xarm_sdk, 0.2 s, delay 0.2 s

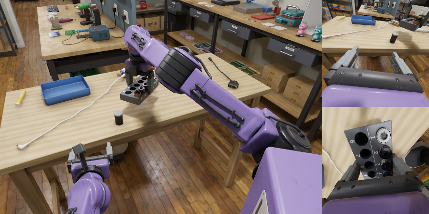R 520 -593 98, 0 -1 -100, -98 21 0, 87. L 573 -262 55, 47 -85 -24, -88 -47 -4, 94. Camera 247 161 575, 19 -79 -58, -97 -24 0
right.set_servo_cartesian([519.8, -593.3, 98.5, -179.9, -0.4, -102.4])
right.set_gripper_position(787)
left.set_servo_cartesian([572.9, -262.1, 54.9, -169.4, -76.1, -72.0])
left.set_gripper_position(850)

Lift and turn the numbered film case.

right.set_servo_cartesian([578.8, -491.1, 103.3, -180.1, -0.1, -81.8])
right.set_gripper_position(698)
left.set_servo_cartesian([575.4, -267.6, 51.8, -180.3, -77.9, -57.8])
